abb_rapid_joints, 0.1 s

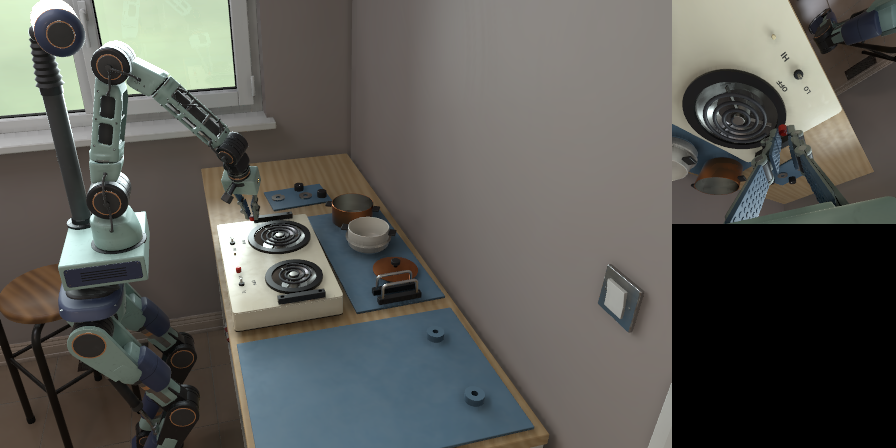R joints 3 7 -8 130 37 44 -106, 412 44 147, 17 38 -91, -93 37 -1, 14. Torso joints 353. Base. Camera 268 -1572 1009, 21 84 -49, 97 -25 0
MoveAbsJ [3.3,6.7,-7.7,129.9,37.2,44.2,-106.5], vmax, fine, tool0;
g_MoveTo 13.5;
Set_torso [353.4];
Set_base [0.0,0.0,0.0];

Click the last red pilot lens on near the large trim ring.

MoveAbsJ [8.3,4.5,-11.3,130.9,33.9,49.5,-113.2], vmax, fine, tool0;
g_MoveTo 6.8;
Set_base [0.0,-0.1,0.0];
